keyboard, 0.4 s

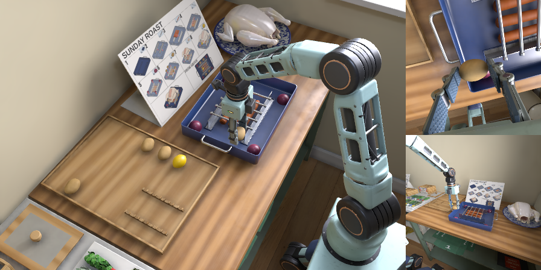R 110 1040 856, 8 100 4, 46 -8 88, 54. Base. Camera 1148, 0 78 63, 100 0 0

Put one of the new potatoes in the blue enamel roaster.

> d71 f11 w54 x5
